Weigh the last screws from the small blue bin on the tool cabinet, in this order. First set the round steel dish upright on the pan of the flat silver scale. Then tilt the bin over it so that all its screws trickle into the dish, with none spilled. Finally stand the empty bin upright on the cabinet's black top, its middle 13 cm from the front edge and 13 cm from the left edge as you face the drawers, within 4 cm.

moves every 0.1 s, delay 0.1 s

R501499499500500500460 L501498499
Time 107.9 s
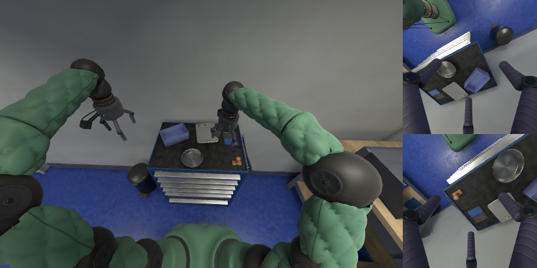C547 R525625359500600500400500504102e559560278 L413605351500600500400500504102e421554265

R497502497501499500460
R491508496501498500460
R482518493503495500500
R474527490504493499500
R466536488505490499460
R460543487506488499471
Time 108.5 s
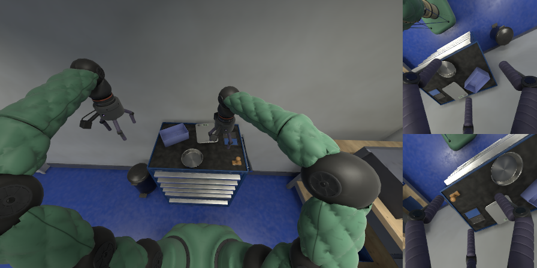C547 R521630358500600502400500500085e558560278 L413605352500600500400500504102e420555265

R457549487507487499500
R456552488508486499500
R457554489508485499500
R459555490509483499500
R461557492509482499500
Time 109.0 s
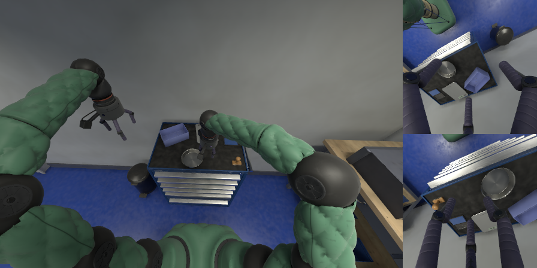C547 R504649354502599511402504482056e552562279 L413605352500600500400500504102e421555265

R463559495510481499500
R466560499510481498500
R470561502511480498500
R476558505511480499500
R483551508510481499500
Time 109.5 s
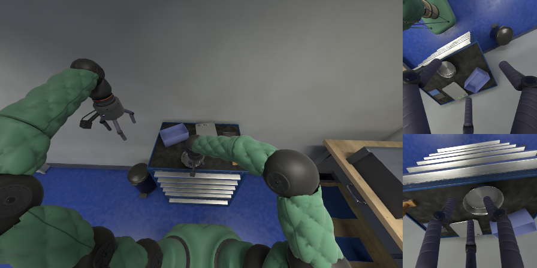C547 R489673353500597524409510459056e542568285 L413605352500600500400500504102e421555265

R489541508508484499500
R494530508507488499500
R498519505505492500500
hold
R501502501
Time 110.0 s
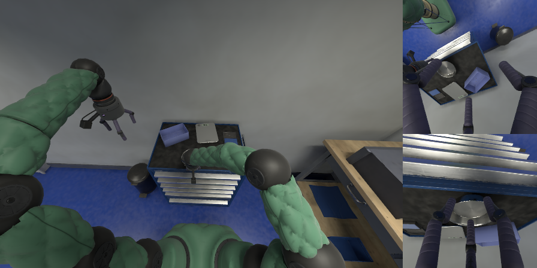C547 R484690356496594534420517443056e536576290 L414605351500600500400500504102e421555265

hold
hold
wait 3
R502497498
hold
hold
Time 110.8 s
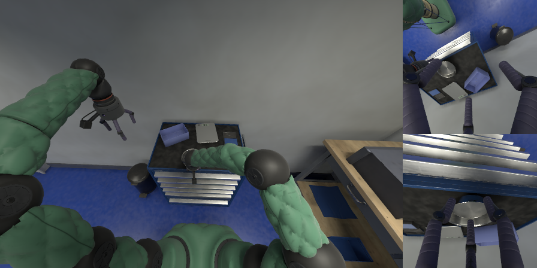C547 R484691356495594535421517442056e537576290 L414605352500600500400500503102e421555265

hold
R501499499
R501505501
R500512504
R500518506
R500520507
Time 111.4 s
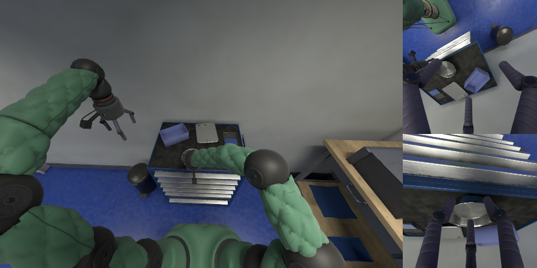C547 R484692357495594535421517442056e536577291 L414605352500600500400500504102e421555265

R500519507
R500516505
R500511503
hold
hold
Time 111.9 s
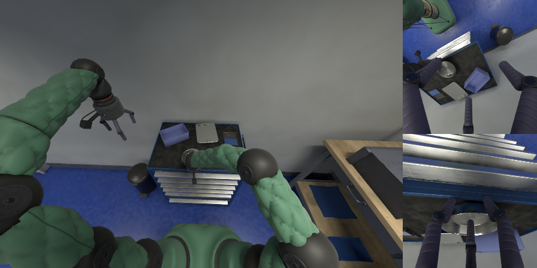C547 R484699359495594535421517442056e534582295 L414605351500600500400500504102e421555265

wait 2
R501498499500500500460
R501498499500500500460
R501498499500500500460
hold
R501499499500500500460
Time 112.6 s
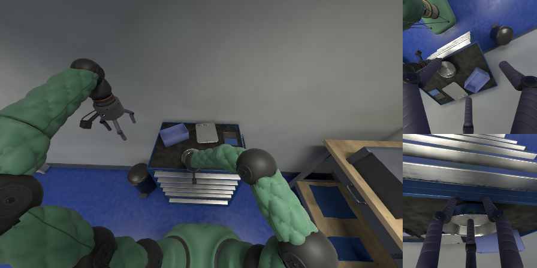C547 R484700360495594535421517442047e534582296 L414605351500600500400500504102e421555265

R501499499500500500469
hold
hold
hold
hold
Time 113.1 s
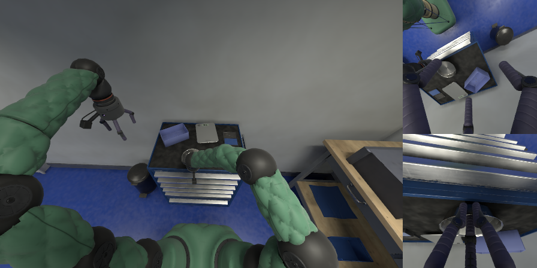C547 R484700360495594535421517442008e534582296 L414605351500600500400500504102e421555265

hold
hold
R501494499 L503502502501501501460
R502487501 L505508508502501502460
R503478505 L507518518503503503460
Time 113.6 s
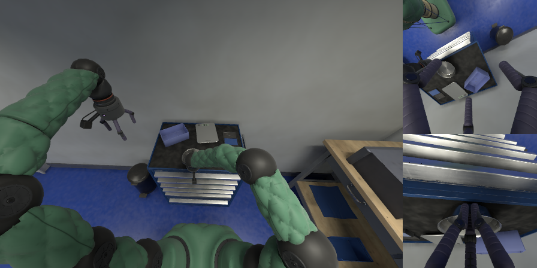C547 R484700360495594534421517441006e534582296 L414606352500600500400500504102e421555265

R506471513 L510528529505504504500
R510469521 L512537539507506506460
R515470531 L514544546508507507473
R518474539 L515549550509508508500
R521479545 L516551552510509509500
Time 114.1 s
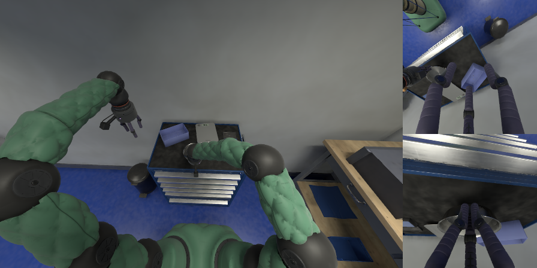C547 R487690367495594534421517441006e537578296 L417619366493600507401493510057e422556272

R523484549 L515553552511509509500
R524488552 L514553551512510510500
R525492553502500500500 L513554550512510510500
R525496554 L512555549512511511500
R525498554 L511556549513511511500
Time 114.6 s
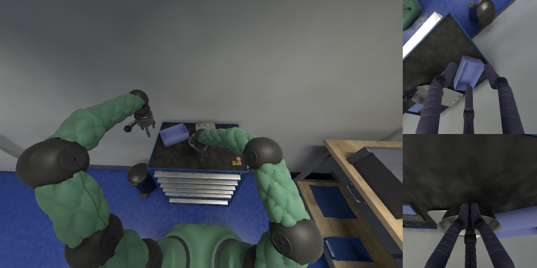C547 R495686387495594534421517441006e540580304 L422640386482596522405478521057e424561286

R525500554 L509557548514512512500
R525502552 L507557546515513513500
R524504549 L504558544516514514500
R522506545 L502555539516514513500
R519507539 L501550532515514512500
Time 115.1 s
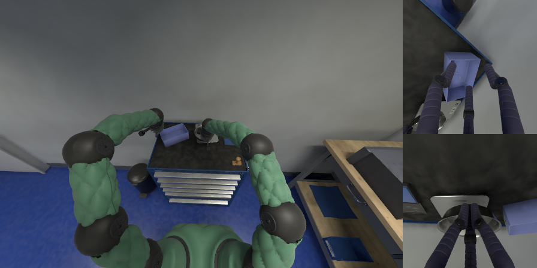C547 R505687408495594534421517441006e541589315 L424664405472586542415457530057e427571300

R516508532 L500540524513512510500
R511508524 L499530516511509508500
R508506515 L499519509508506506500
hold
R503499503
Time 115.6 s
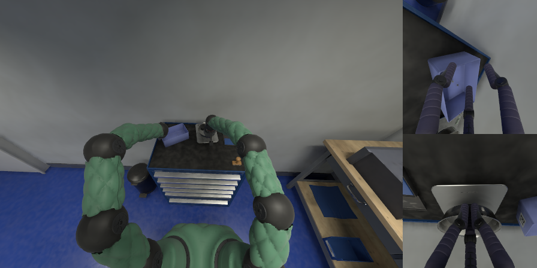C547 R509691419495594534421517441006e541598322 L424678413469576557424444533057e428581307

hold
hold
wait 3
L501497498
L501496497
hold
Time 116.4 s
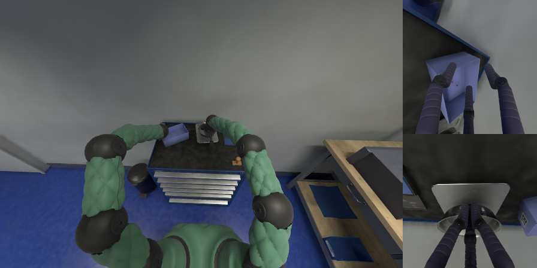C547 R510691420495594534421517442006e541599323 L423679414469574559426442533057e428582307

hold
hold
hold
R500500498 L500505501
R499502497 L498513504
R498504497 L496523508
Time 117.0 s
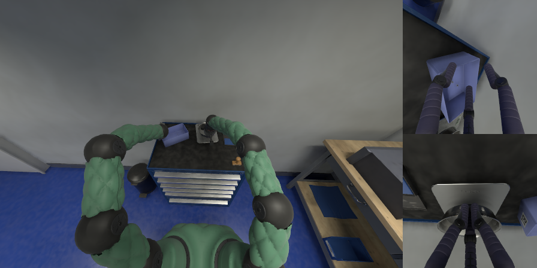C547 R510692420495594534421517442006e541599323 L423679414469574559426442533057e428582307

R498505497 L494529511
R499504498 L494529511
R500504498 L495526510
R500503498 L496521507
R500503498 L497517505
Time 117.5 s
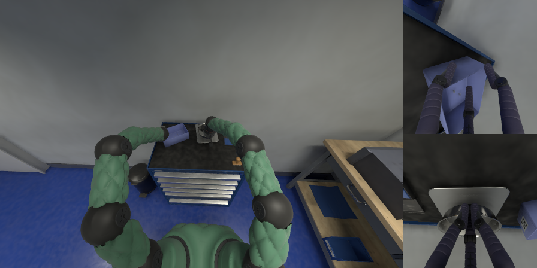C547 R509694419495594534421517442006e541600323 L421690418469574559426442533057e428590313

L499511503
R501500499 L500505501
hold
hold
hold
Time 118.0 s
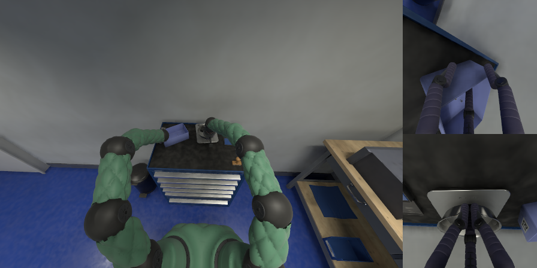C547 R509696419495594535421518442006e541601324 L420695420469574559426442533057e428594316

R501499499500500500537 L500498499500500500460
L501498499500500500460
L501498499500500500460
hold
hold
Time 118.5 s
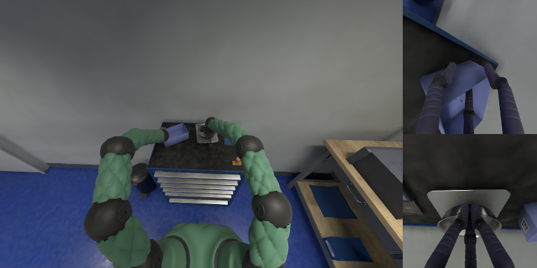C547 R509696420495594534421517441006e541601324 L420695420469574559426442533056e428594316

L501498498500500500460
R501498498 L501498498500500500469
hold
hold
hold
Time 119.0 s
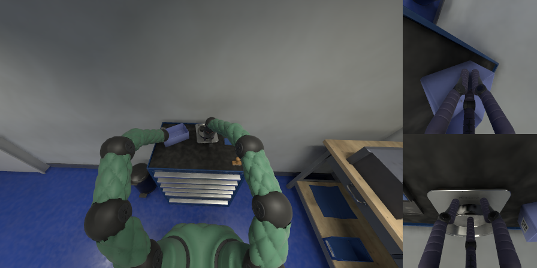C547 R509696420495594535421518442043e541601324 L420695420469574559426442533007e428594316

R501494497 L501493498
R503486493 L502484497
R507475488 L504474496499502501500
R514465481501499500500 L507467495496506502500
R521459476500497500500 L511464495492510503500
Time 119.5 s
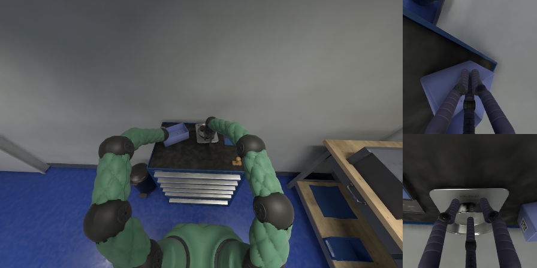C547 R510693418495594534421518441043e542598322 L421692419469574559426442534007e428592314

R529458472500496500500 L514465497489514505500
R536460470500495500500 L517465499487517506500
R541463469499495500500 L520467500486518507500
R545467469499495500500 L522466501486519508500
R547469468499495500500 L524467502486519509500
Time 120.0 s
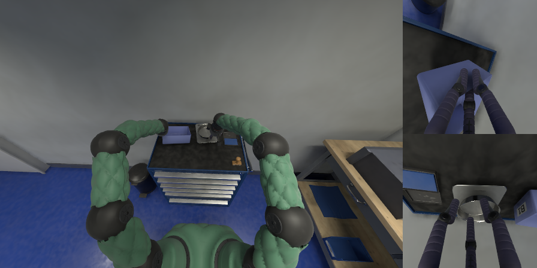C547 R520678408494593535424518438043e551584311 L425679419473580553438443554011e428583313

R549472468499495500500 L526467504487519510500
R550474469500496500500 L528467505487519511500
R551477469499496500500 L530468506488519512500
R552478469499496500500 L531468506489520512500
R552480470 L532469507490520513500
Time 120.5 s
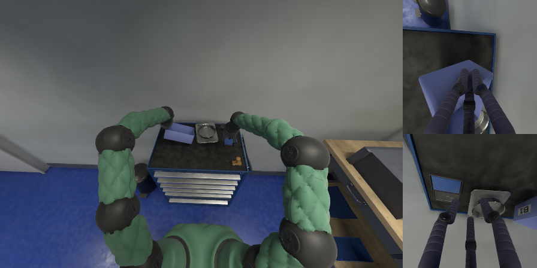C547 R539667397491593535428518433043e564573298 L435666421474586544463449577008e434579314

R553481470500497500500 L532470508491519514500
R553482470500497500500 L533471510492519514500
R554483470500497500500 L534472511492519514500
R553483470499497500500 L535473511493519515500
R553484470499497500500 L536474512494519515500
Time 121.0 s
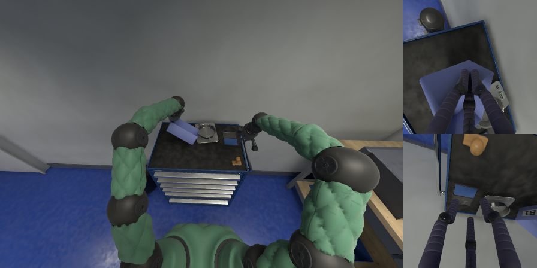C547 R558661387490593534431518430043e573567284 L446656424470586541492455589007e443580318

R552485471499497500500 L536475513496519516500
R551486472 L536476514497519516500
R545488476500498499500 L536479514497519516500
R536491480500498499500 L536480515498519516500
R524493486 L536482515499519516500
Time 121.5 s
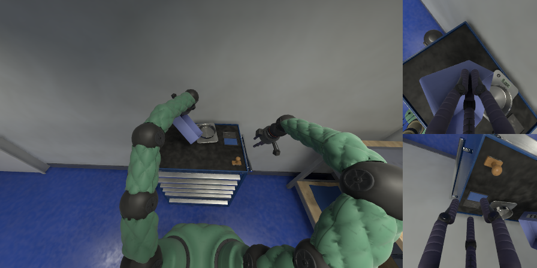C547 R580655375488594533434517427043e579564273 L462646431462581544528465589007e455584322

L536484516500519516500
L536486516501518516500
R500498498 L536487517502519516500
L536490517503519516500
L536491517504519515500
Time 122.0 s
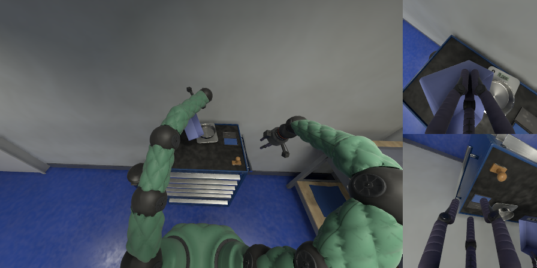C547 R587654372488594533435518426043e580563271 L477640438457573554556475579007e466590325

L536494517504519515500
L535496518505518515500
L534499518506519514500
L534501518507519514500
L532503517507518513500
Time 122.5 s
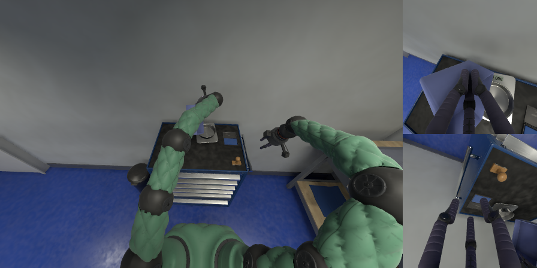C547 R587654372488594533435518426043e580563271 L491639446459560568578485560007e475595326

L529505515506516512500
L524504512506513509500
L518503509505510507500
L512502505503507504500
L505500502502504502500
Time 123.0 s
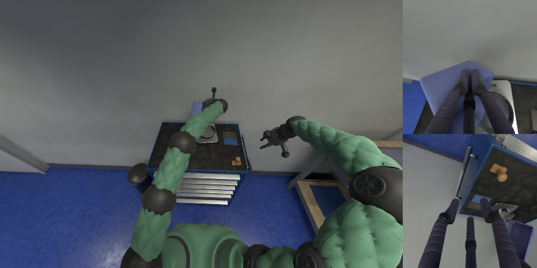C547 R587654372488594533435518426043e580563271 L503641452466548581591494542007e479600327

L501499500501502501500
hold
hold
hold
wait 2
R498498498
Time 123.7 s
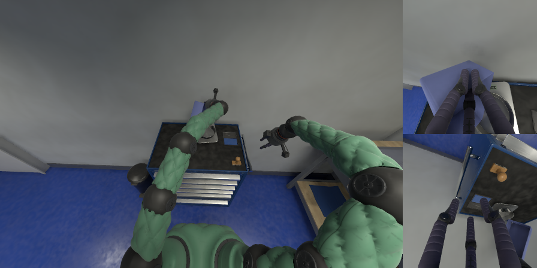C547 R587654372488594533435518426043e580563271 L504641453468546583592495538007e479600327

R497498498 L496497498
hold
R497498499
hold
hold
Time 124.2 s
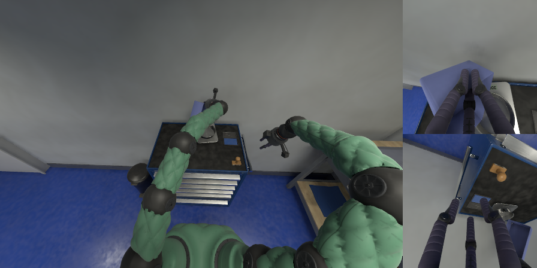C547 R586654371488594533435518426043e580563271 L504641453468546583592495538007e479600327

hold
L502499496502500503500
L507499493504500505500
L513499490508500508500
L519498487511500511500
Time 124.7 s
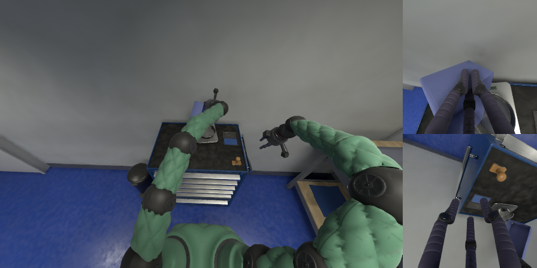C547 R586654372488594533435518426043e580563271 L504641453468545583592496538007e479600327

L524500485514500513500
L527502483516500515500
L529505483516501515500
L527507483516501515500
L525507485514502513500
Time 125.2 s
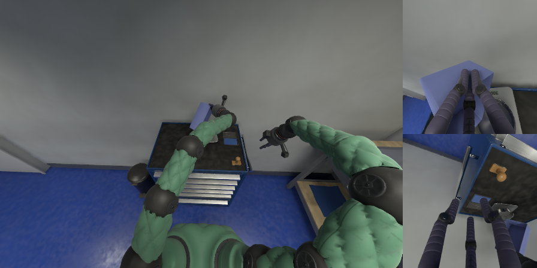C547 R586654372488594533435518426043e579563271 L514642448462523590592506538007e486604325

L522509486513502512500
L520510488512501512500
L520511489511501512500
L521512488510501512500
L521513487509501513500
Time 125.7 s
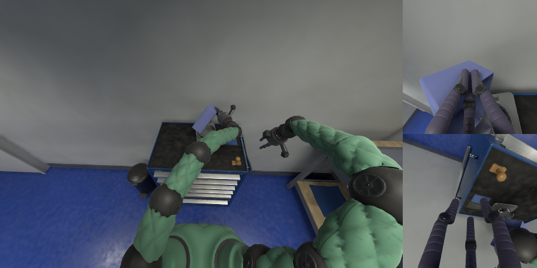C547 R586654372488594533435518426043e579563271 L523647443461500592591515538007e493613325

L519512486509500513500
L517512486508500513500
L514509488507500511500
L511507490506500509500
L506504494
